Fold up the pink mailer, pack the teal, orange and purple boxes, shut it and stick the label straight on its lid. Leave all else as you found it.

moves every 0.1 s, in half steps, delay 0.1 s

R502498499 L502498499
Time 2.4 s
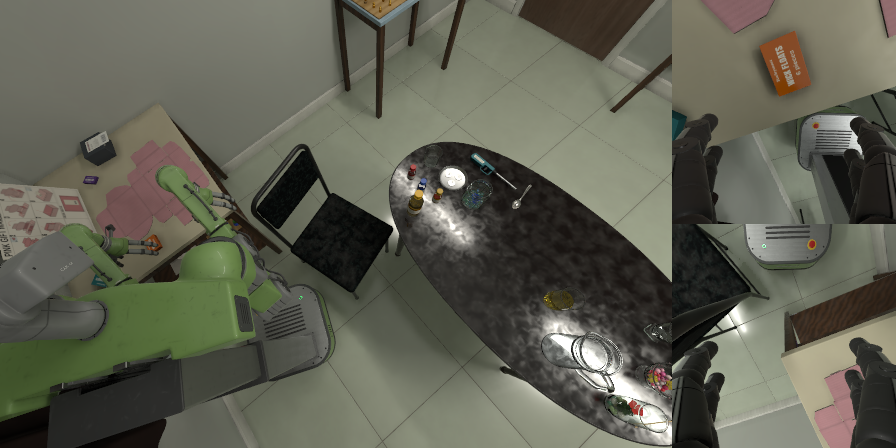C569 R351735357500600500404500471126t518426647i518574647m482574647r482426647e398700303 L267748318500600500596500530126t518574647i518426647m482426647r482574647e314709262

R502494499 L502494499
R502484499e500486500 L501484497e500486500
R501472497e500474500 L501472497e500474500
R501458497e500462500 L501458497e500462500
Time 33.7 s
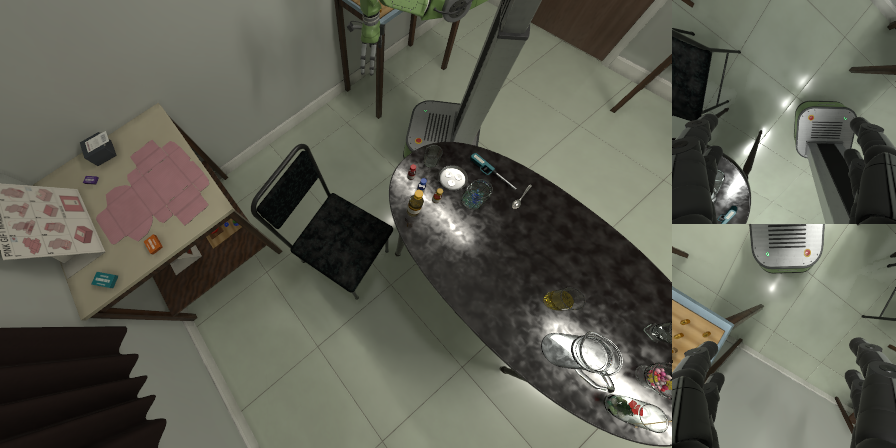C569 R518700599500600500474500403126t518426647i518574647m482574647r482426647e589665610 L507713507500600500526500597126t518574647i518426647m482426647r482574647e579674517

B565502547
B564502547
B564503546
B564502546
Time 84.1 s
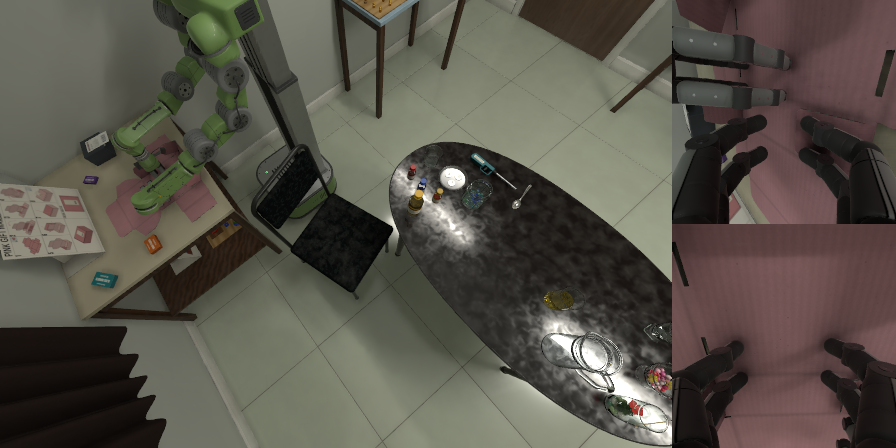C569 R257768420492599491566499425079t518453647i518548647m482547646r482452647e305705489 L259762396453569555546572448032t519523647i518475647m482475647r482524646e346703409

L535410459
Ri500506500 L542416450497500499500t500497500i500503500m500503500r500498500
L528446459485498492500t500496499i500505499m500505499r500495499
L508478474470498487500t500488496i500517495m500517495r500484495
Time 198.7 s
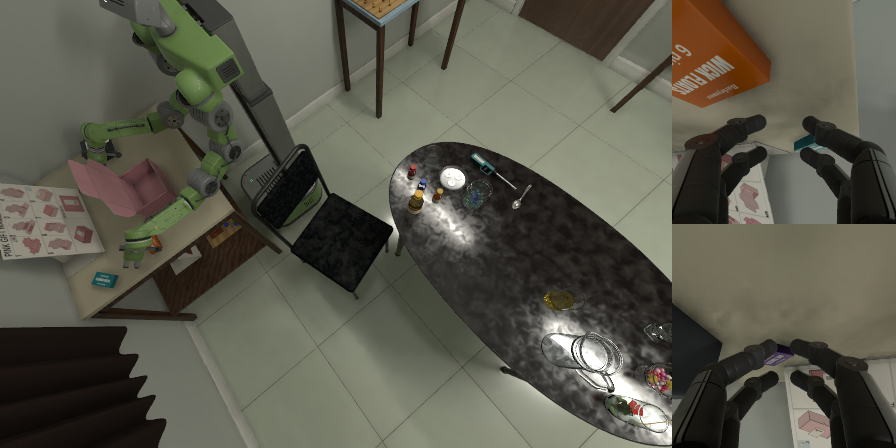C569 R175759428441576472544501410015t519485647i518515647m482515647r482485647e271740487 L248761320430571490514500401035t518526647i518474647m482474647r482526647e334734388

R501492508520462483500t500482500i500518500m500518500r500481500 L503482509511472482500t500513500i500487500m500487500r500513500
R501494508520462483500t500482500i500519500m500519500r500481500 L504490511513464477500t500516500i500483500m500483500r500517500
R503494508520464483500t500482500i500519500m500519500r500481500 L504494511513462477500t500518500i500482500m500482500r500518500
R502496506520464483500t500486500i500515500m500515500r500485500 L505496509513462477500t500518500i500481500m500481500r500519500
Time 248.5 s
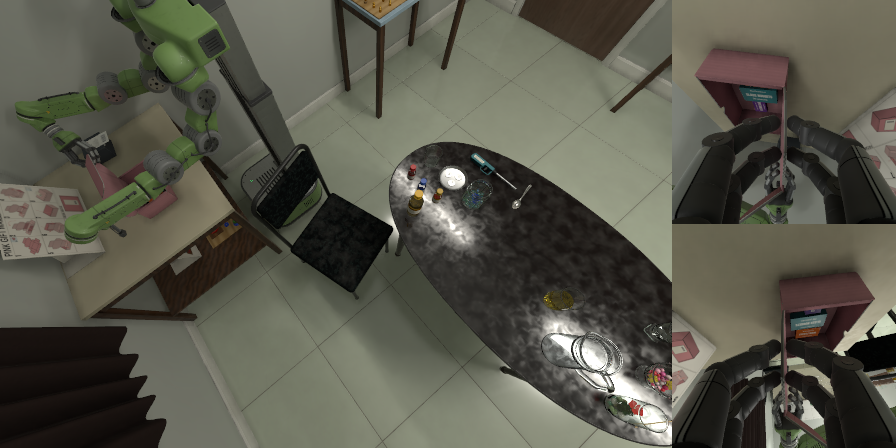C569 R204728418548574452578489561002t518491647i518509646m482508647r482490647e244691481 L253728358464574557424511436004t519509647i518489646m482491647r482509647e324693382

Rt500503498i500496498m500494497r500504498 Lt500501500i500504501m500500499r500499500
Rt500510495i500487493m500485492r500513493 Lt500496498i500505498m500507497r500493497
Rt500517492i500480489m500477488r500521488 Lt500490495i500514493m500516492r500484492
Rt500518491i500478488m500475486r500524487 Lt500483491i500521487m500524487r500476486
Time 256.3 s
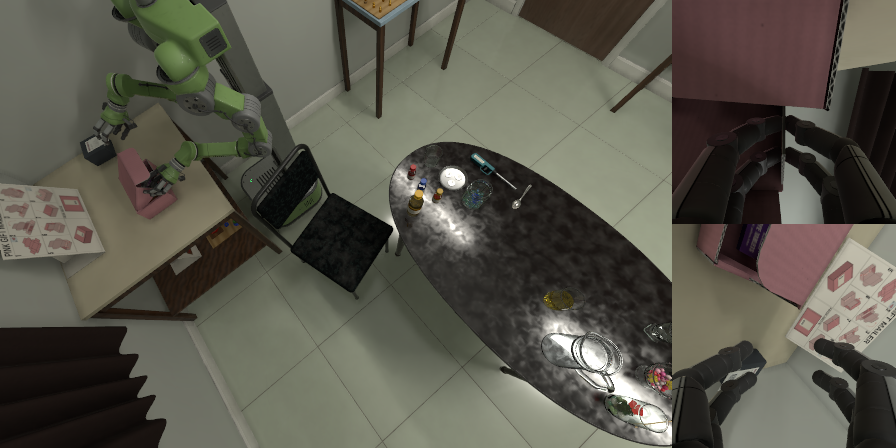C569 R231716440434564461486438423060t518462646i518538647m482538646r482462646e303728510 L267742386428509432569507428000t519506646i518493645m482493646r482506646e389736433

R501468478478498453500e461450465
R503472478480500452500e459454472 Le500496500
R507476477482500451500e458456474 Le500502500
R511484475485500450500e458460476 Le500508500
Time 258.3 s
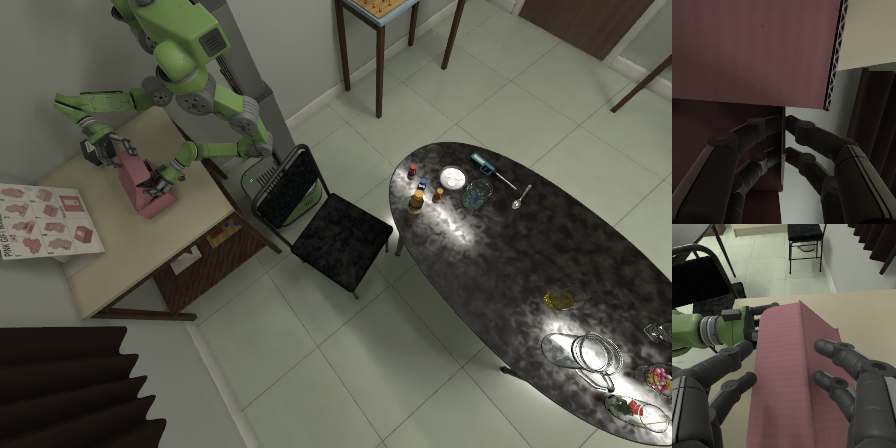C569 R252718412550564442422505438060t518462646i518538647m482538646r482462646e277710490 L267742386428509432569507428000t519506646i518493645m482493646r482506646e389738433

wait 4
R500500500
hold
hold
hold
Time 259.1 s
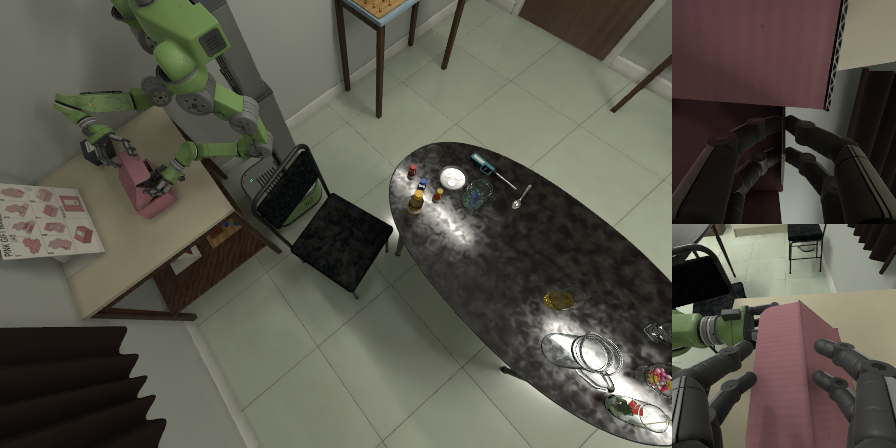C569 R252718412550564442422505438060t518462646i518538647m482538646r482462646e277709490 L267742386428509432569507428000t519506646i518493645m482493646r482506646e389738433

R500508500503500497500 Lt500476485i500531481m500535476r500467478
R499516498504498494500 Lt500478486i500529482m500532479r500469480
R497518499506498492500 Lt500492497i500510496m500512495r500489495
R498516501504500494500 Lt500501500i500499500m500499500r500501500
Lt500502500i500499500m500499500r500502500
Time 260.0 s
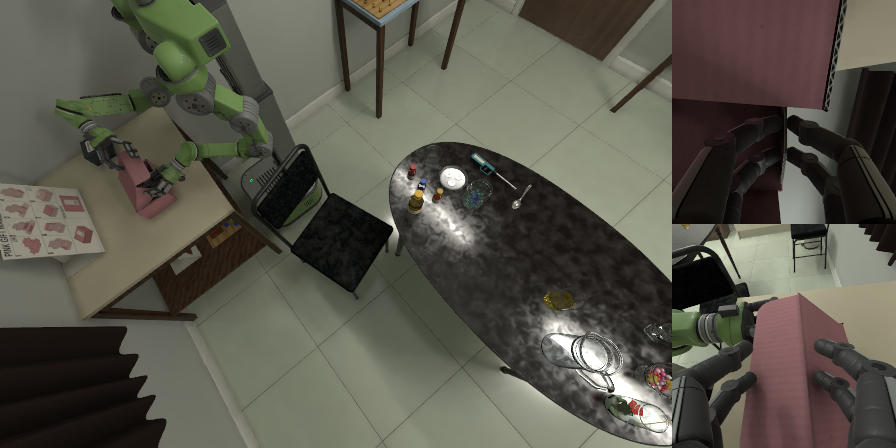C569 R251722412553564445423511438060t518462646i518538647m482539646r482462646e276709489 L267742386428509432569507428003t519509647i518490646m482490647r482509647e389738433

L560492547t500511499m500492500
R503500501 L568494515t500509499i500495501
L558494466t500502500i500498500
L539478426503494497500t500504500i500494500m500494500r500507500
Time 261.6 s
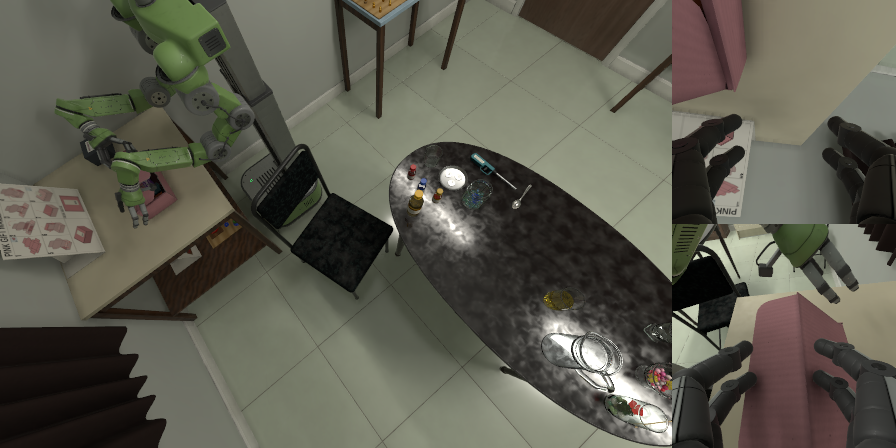C569 R251722412553564445422511438060t518462646i518538647m482538647r482462646e276709489 L261735355455580460571505430085t519551647i518450647m482450647r482550647e346720419

L417492484534524476500
Rm500498500 L415498505532518477500
L409506537528512476500
L411512568520506477500
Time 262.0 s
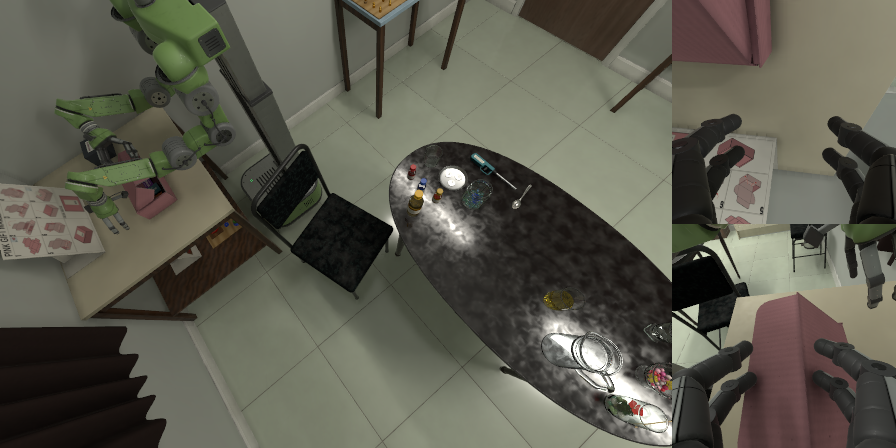C569 R251722412553564445422511438060t518462646i518538647m482538646r482462646e276709489 L243735352467594488560511421085t519551647i518449647m482450647r482550647e323702402

L419518586513500477500
L434530594510496480500
L451544592508496485500
Rm500499500 L477560577505498490500
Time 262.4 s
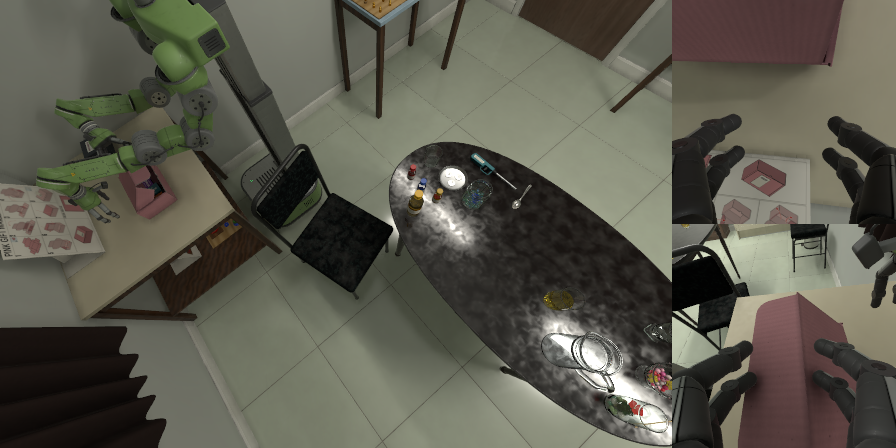C569 R251722412553564445422511438060t518462646i518538647m482538646r482462646e276709489 L227738368483599500561510421085t519551647i518449647m482450647r482550647e306689403

L503568554
Re497498499 L520564534e519554519
L522548520
L516528509
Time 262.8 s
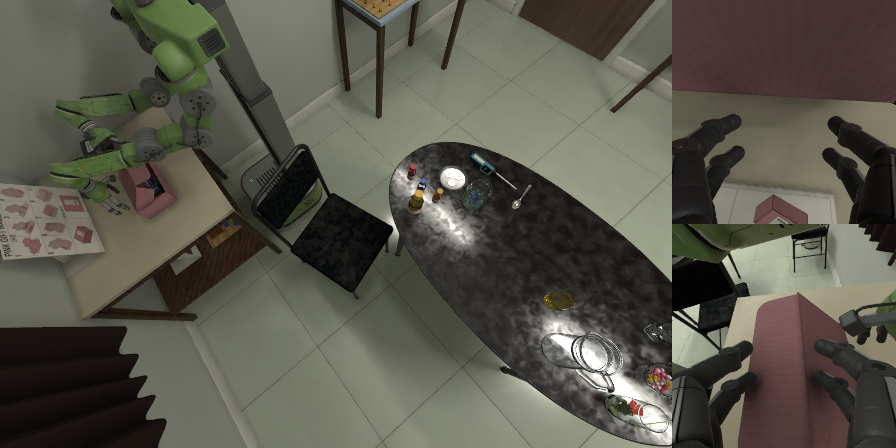C569 R251722412553564445423511438060t518462646i518538647m482538646r482462646e276709489 L225751380488599501562509422085t519551647i518449647m482450647r482550647e304695408

L507512502
hold
hold
L503498501
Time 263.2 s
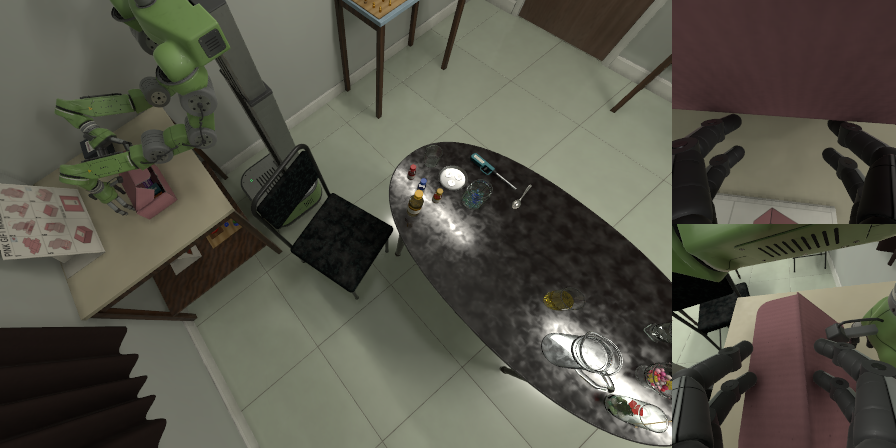C569 R251722412553564445423511438060t518462646i518538647m482539646r482462646e276709489 L227755381488599502562509422085t519551647i518449647m482450647r482550647e306698409

R508504504492500509500
R511510507484500520500
R513516508481500525500
R511516509479500526500
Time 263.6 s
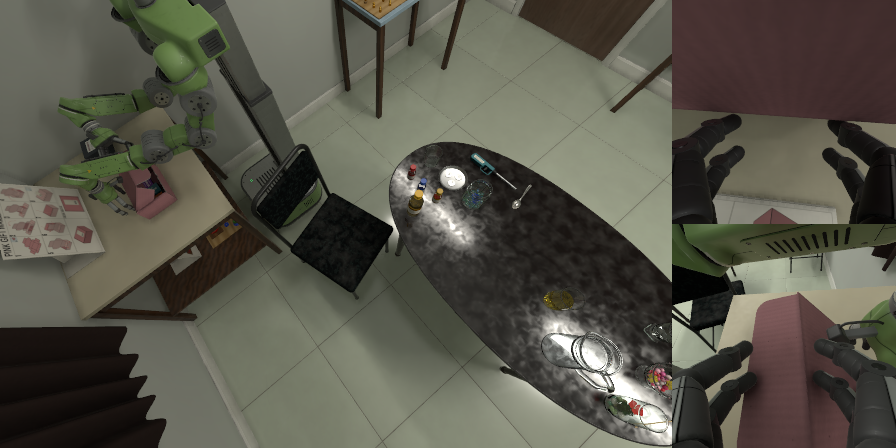C569 R251723412551564442422505437060t518462646i518538647m482538646r482462646e279713491 L226755381488599502562509422085t519551647i518449647m482450647r482550647e306698409

R511522509476500529500r500499501
R511528507475500532500
R510532505475500532500m500498501
R508532504474500530500
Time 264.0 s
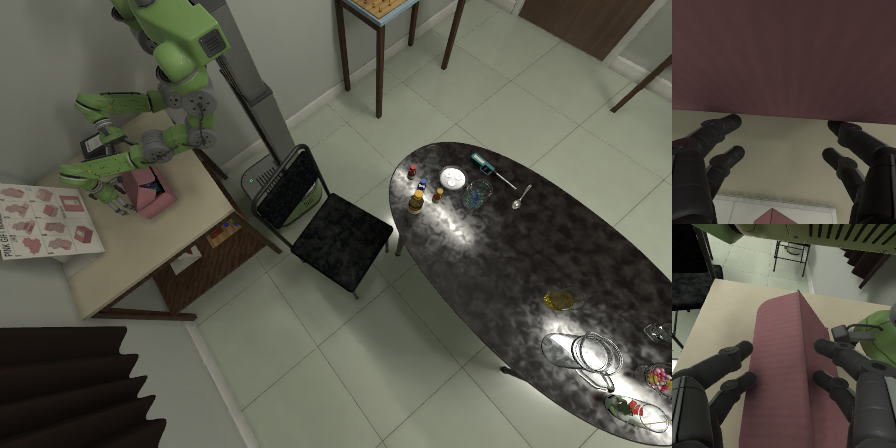C569 R253727414535563431424475439060t518462646i518538647m482538646r482461647e287722498 L227755382488599502562509422085t519551647i518449647m482450647r482550647e306698409

R503532503477500527500
R499532498482500521500
R496532493488500515500
R493530492494500508500
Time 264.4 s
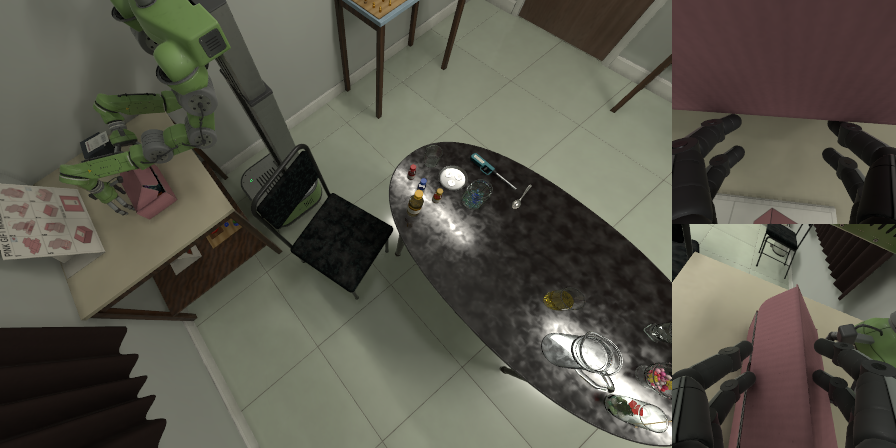C569 R253733414524557421431452445060t518462646i518538647m482538647r482461647e295730504 L227755382488599502562509422085t519551647i518449647m482450647r482550647e306698409

R494522494m500499499
R497516497r500501499
R499514498
R502514499
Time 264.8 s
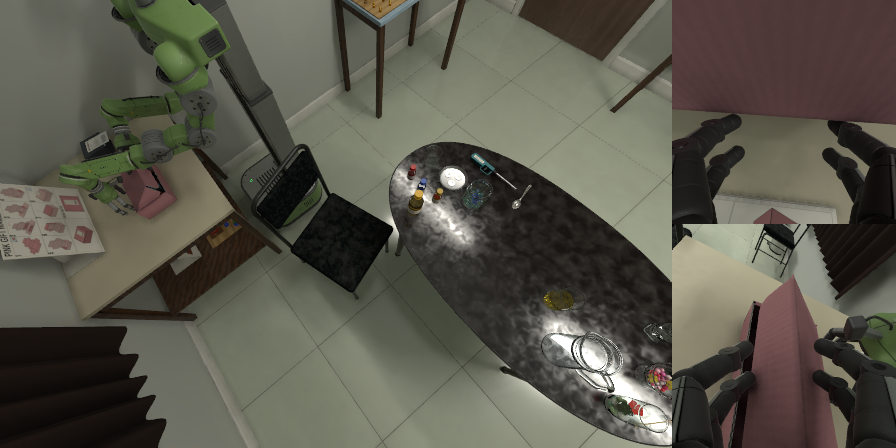C569 R252738413522555420433448446060t518462646i518538647m482538647r482461647e296732505 L227755382488599502562509422085t519551647i518449647m482450647r482550647e306698409

R502514499
R503514501501500497500r500502500
R500512500506500492500
R500510500511500488500m500497500
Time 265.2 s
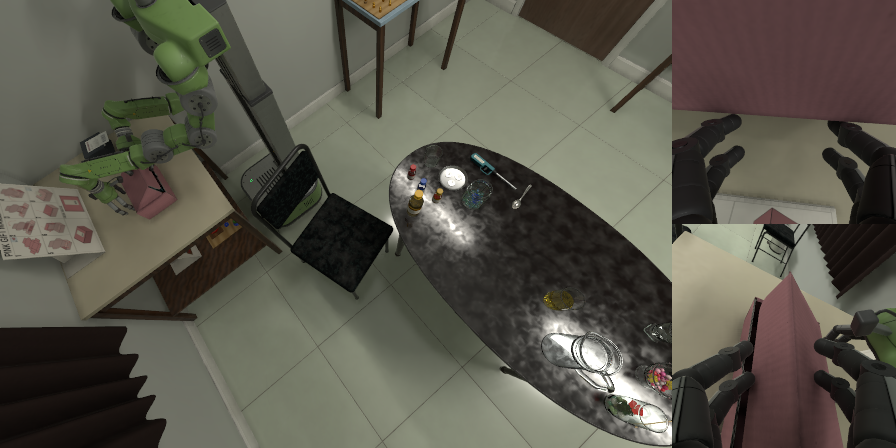C569 R252740412522555420433448447060t518462646i518538647m482539646r482460646e297733505 L227755382488599502562509422085t519551647i518449647m482450647r482550647e306698409

R500506500509500491500
R502506499504500494500m500495500r500504500
hold
Rm500494500
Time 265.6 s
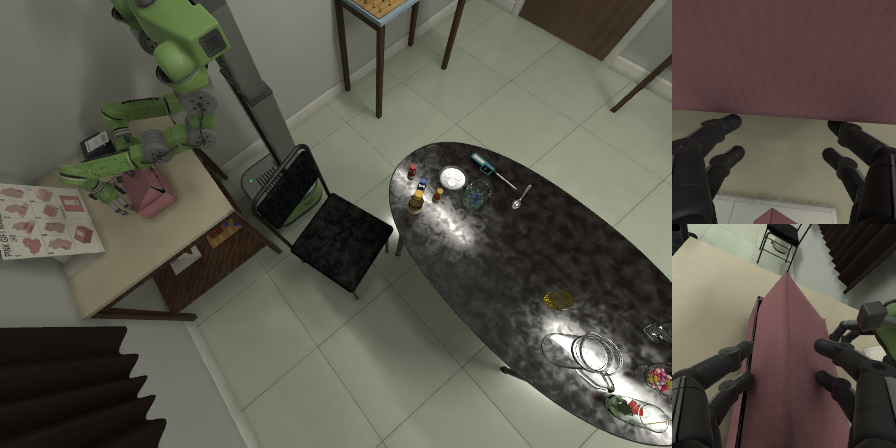C569 R252742412525558422430455444060t518462646i518538647m482541646r482460646e295732504 L227755382488599502562509422085t519551647i518449647m482450647r482550647e306698409

R502502499503500497500r500505500
R507504502515502493500
R511508503527506487500m500493500
R511512503538506481500r500504500
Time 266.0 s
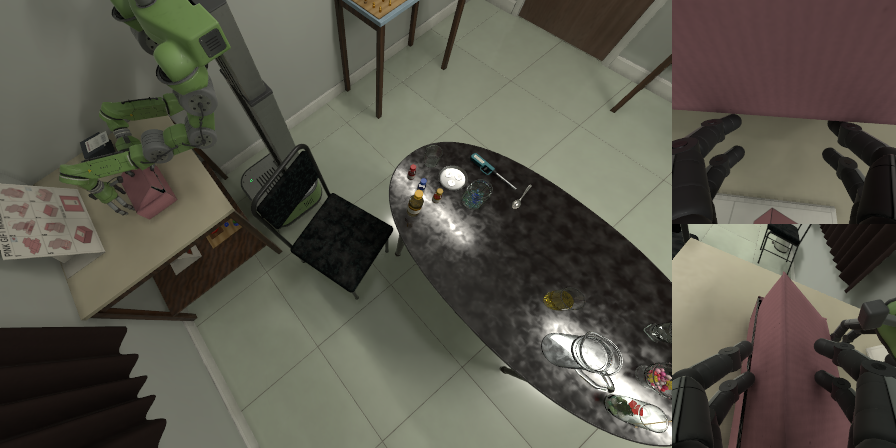C569 R252742413525558423430456444060t518462646i518538647m482540646r482460646e295731503 L227755382488599502562509422085t519551647i518449647m482450647r482550647e306698409

R508512499541506478500r500499500
R506510498541504478500m500492500r500498500
R503512497538502481500 L500496500
R501510496535502484500r500498500 L494488496
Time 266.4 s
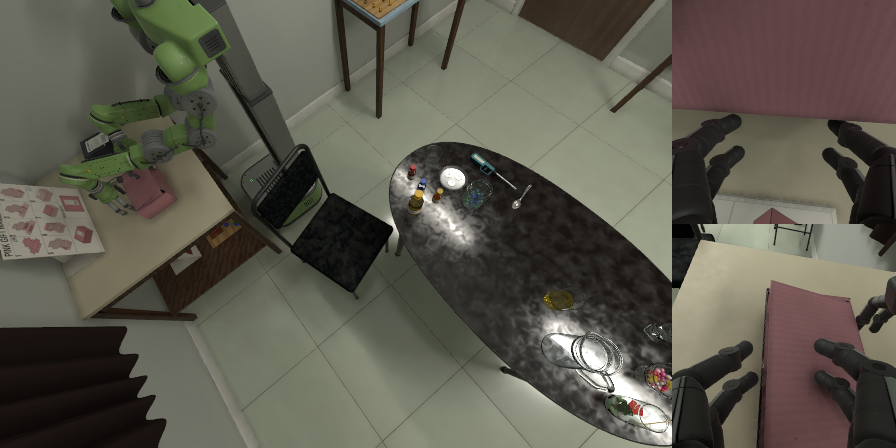C569 R254745413532574441423485438060t518462646i518538647m482540647r482463646e288725497 L227755381488599502562509422085t519551647i518449647m482450647r482550647e306698409

R500510494531500485500m500494499 L489478491
R499508496525500485500 L491460492
R499508498520500485500 L499446496
R502506499511500490500m500498500 L502438499
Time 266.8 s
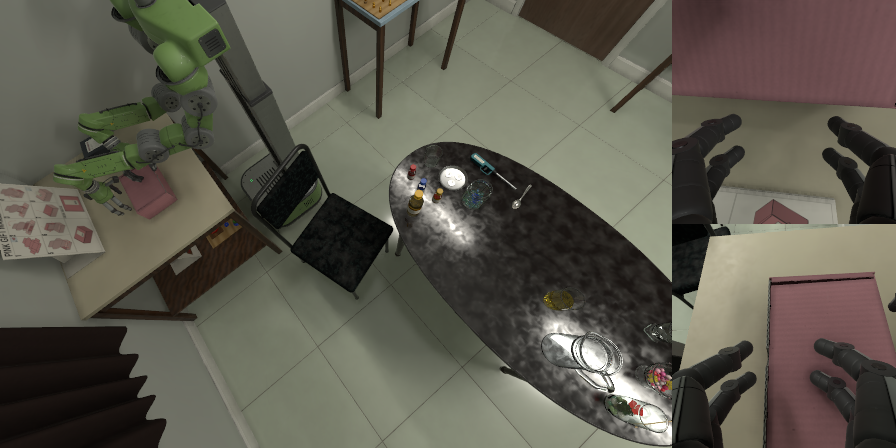C569 R253747412541581458422507438060t518462646i518538647m482535646r482462646e282718489 L225751380488599502562509422085t519551647i518449647m482450647r482550647e304695408

R503504503m500499501 L503442501
R501480508m500500501 L503464503
R497456509m500500501
R497458505m500502501
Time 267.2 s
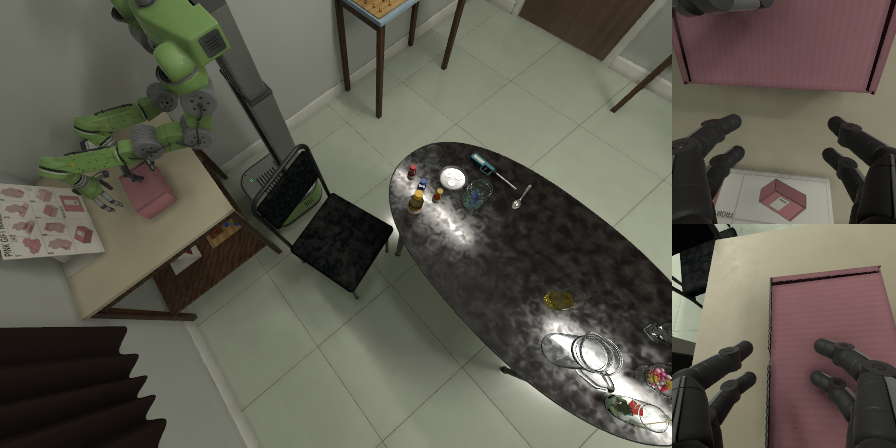C569 R253746413544582463423513438060t518462646i518538647m482535646r482462646e280715488 L225740380487599501562509422085t519551647i518449647m482450647r482550647e304689408

R501482502m500503500
L502498499
Rm500502500
R497496505499500503500t500503500i500497500m500497500r500503500
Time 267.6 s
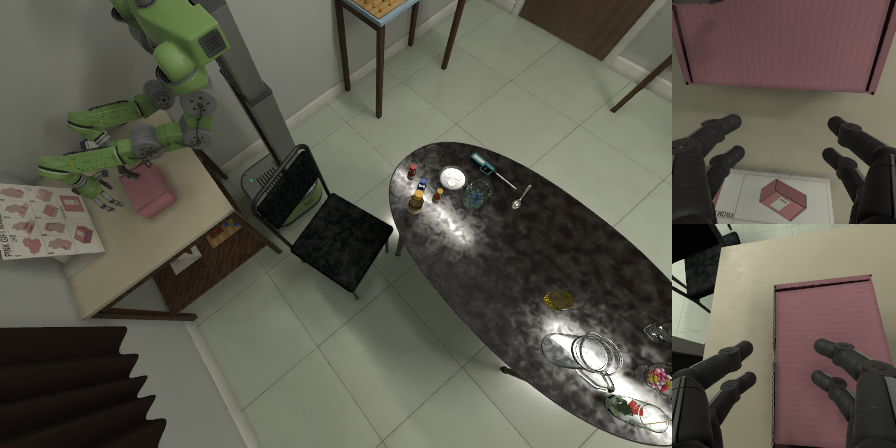C569 R253741413544581462423514438060t518462646i518538647m482537647r482462646e279711487 L225740380488599502562509422085t519551647i518449647m482450647r482550647e304689408

R478484528493502517500t500508500i500492500m500491500r500508500
R455470553487502536500t500512500i500488500m500488500r500512500
R442464568484502546500t500512500i500488500m500488500r500512500 L503498503
R441464570482502546500t500511500i500488500m500489500r500512500
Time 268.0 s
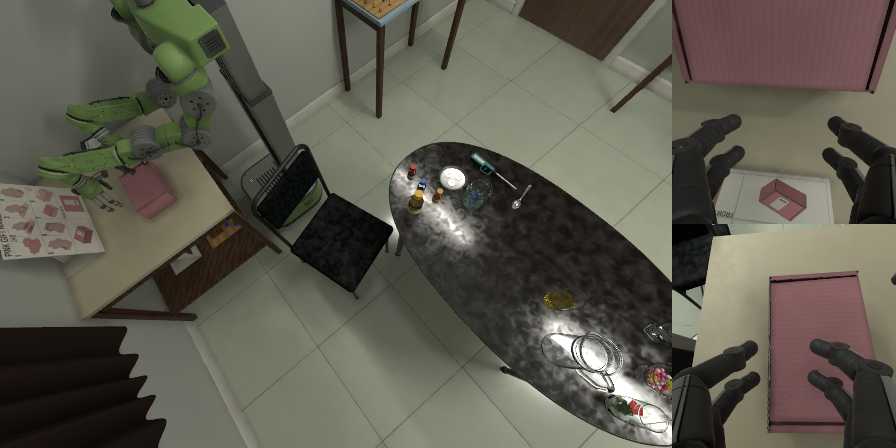C569 R249739417537583459421505439051t518467646i518534647m482533647r482466646e282713491 L225740380488599502562509422085t519551647i518449647m482450647r482550647e303689407

R441464570482502546500t500504499i500493498m500493498r500506498
R439466569484502546500t500514495i500479492m500479492r500521493
R439466569484502547500t500502500i500498500m500498500r500503500
R439468569484502547500t500508498i500488497m500488497r500512497
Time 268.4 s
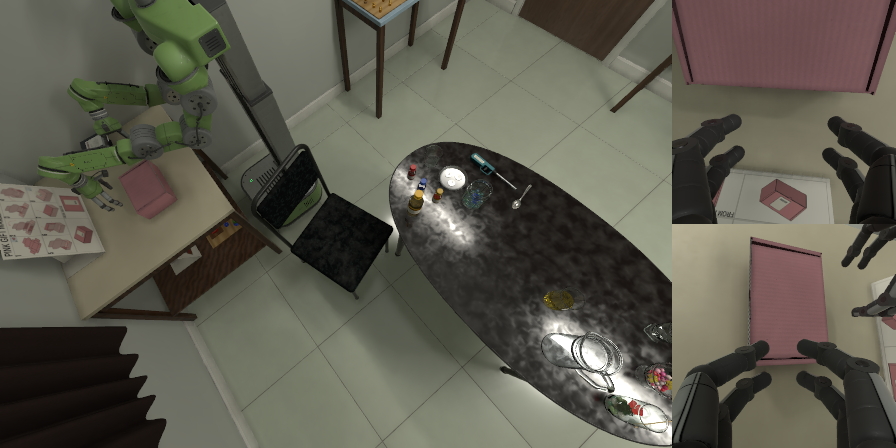C569 R234730433505584446425467442022t518480645i518518645m482518644r482481644e287719500 L225740380488599502562509422085t519551647i518449647m482450647r482550647e303689408

R439474571484504546500t500495503i500508504m500508504r500493504
R439484575484508546500
R438498580483514544500
R439512582484518541500
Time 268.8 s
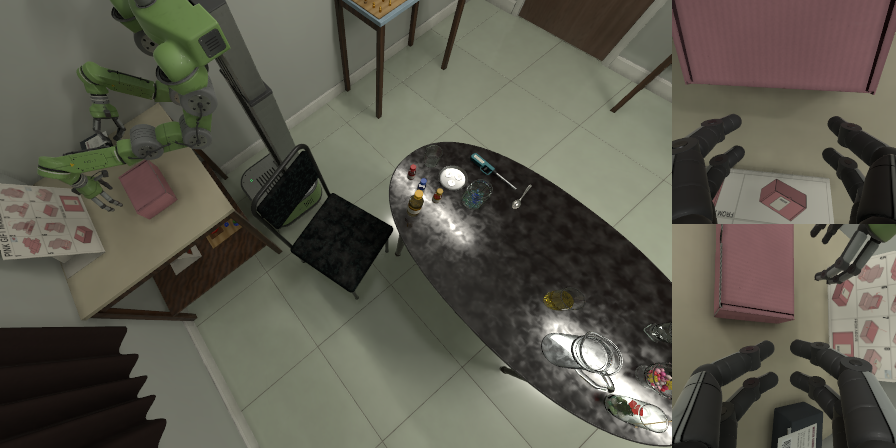C569 R220725447476574437440438450018t518482646i518516646m482516646r482484646e292727506 L225740380488599502562509422085t519551647i518449647m482450647r482550647e303689407

R437522584483520537500
R439528582485522537500r500499500
R439530582485522537500
R440530579485522537500
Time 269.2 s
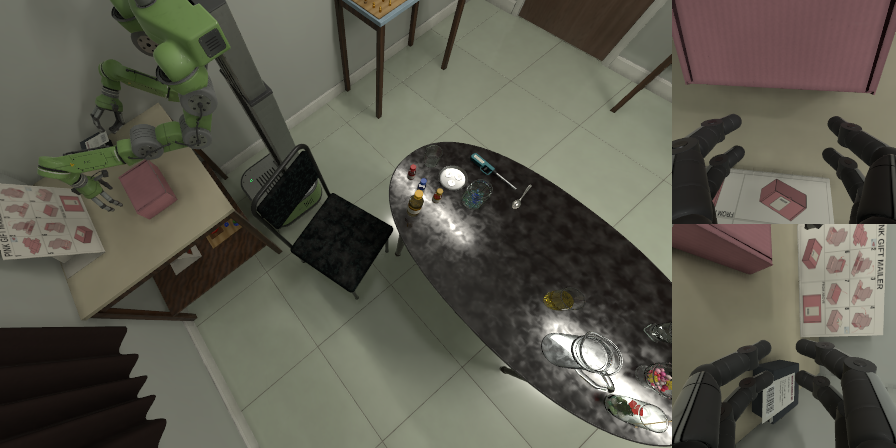C569 R206728465450556434454418466024t518480647i518520647m482519647r482481647e301736510 L225740380488599502562509422085t519551647i518449647m482450647r482550647e303689407

R438532580483522537500
R439542571482524535500
R444562542484522533500
R455580511485520530500
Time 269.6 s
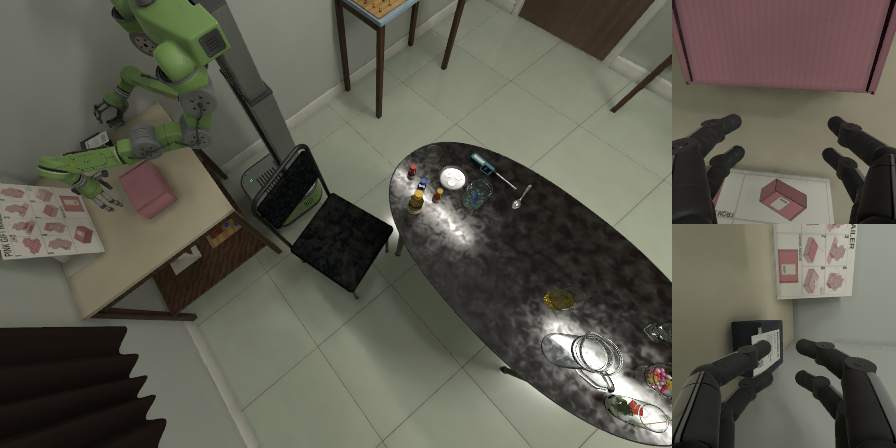C569 R194733479431535437470407480024t518480647i518520647m482519647r482480647e309741509 L225740380488599502562509422085t519551647i518449647m482450647r482550647e303689407

R470580487489516523500
R484568478494512515500
R494540481
R501514489499502503500
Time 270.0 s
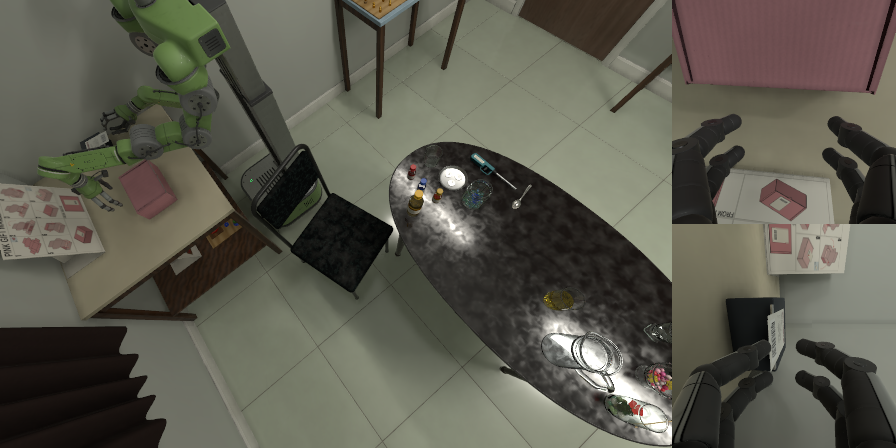C569 R184749481418515445488401492024t518480647i518520647m482519647r482480647e313744509 L225740380488599502562509422085t519551647i518449647m482450647r482550647e303689407

hold
hold
R502498499
hold
R491504491t500501500i500499500r500501500
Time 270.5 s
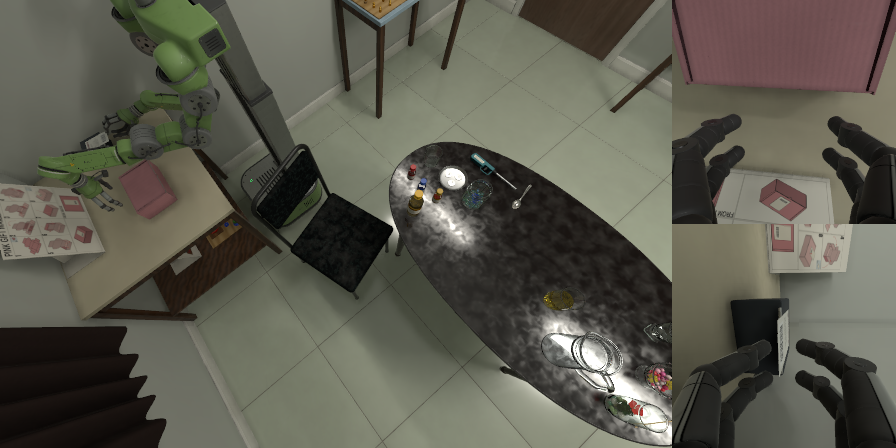C569 R184751480417514446489401492024t518480647i518520647m482519647r482480647e313744509 L225740380488599502562509422085t519551647i518449647m482450647r482550647e303689407

R468512473500502500500
R459514465
R466506473500502500500
R480502485
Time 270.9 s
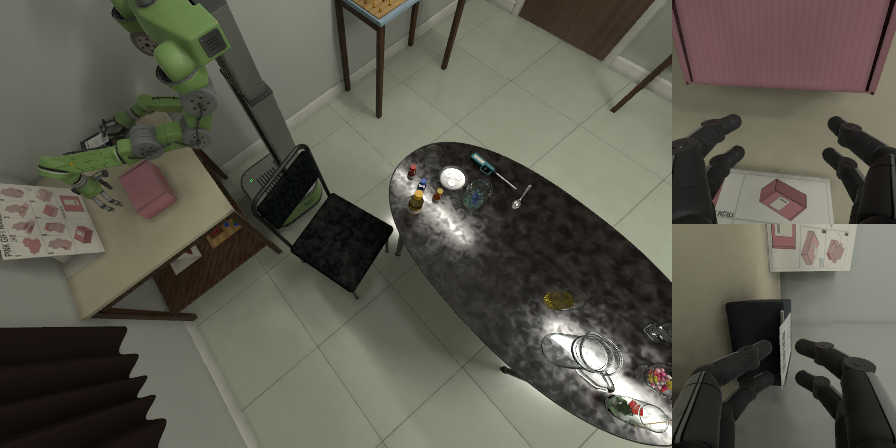C569 R178753476416513447489401493022t518481647i518519647m482519647r482481647e308745510 L225740380488599502562509422085t519551647i518449647m482450647r482550647e303689407

hold
hold
hold
Rt500505500i500495500m500495500r500505500
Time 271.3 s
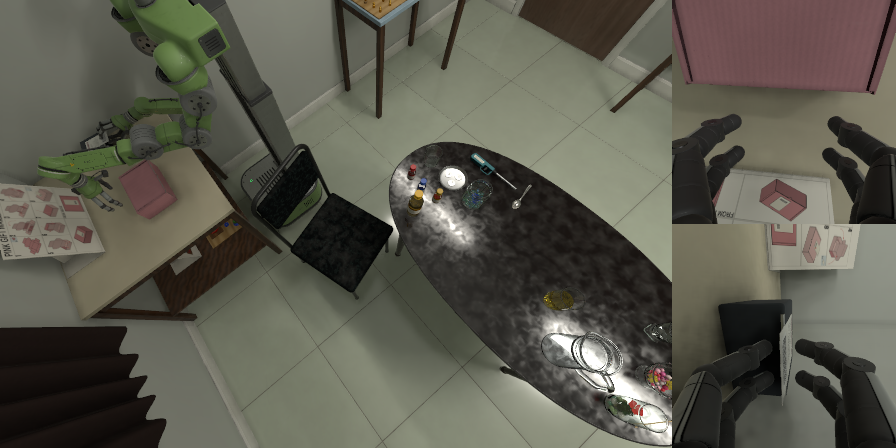C569 R175753474416514447489401493022t518481647i518519647m482519647r482481647e305745510 L225740380488599502562509422085t519551647i518449647m482450647r482550647e303689408

hold
Rt500505500i500495500m500495500r500506500
Rt500505500i500495500m500495500r500506500
Rt500505500i500495500m500495500r500506500
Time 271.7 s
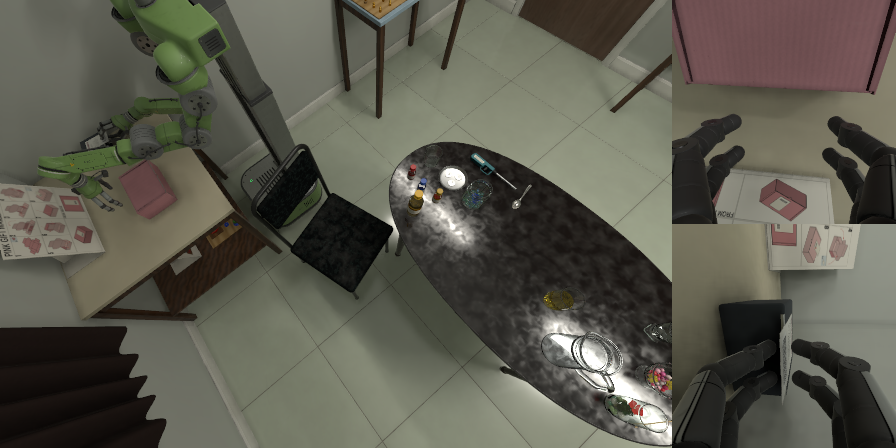C569 R175753474416514447489401493013t518486647i518515647m482515647r482485647e305745510 L225740380488599502562509422085t519551647i518449647m482450647r482550647e303689407

Rt500505500i500495500m500495500r500506500
Rt500505500i500495500m500495500r500506500
Rt500505500i500495500m500495500r500506500
Rt500504500i500495500m500495500
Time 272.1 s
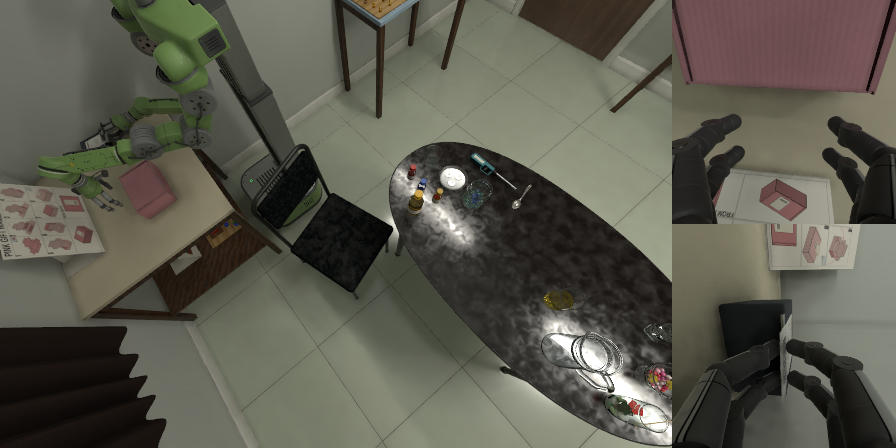C569 R176753474416514447489401493001t518492647i518509647m482510647r482492647e305745510 L225740380488599502562509422085t519551647i518449647m482450647r482550647e303689407

Rt500502499i500496498m500496498r500505498
Rt500507496i500488494m500489494r500512494
Rt500512493i500482490m500482490r500519489
Rt500512493i500481489m500481489r500520488
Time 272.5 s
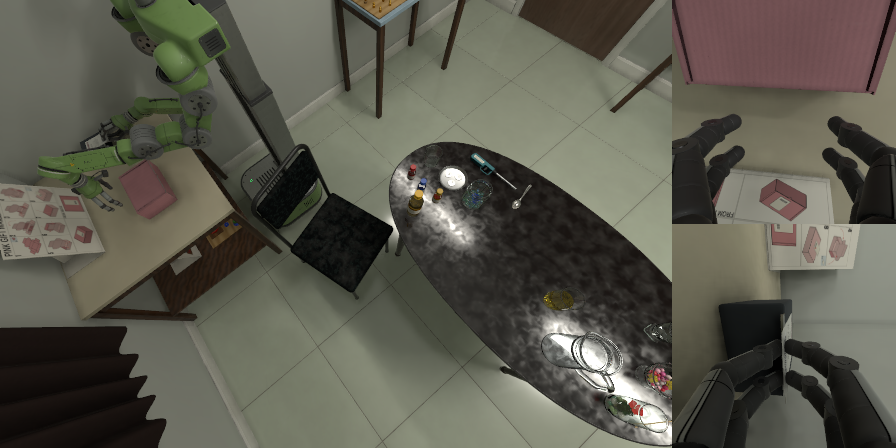C569 R176753474416514447489401493000t518494646i518507647m482508647r482494647e305745510 L225740380488599502562509422085t519551647i518449647m482450647r482550647e303689407

Ri500481490m500482490
R503492501m500482491r500519489
R503480501i500482491
R503458501r500518490
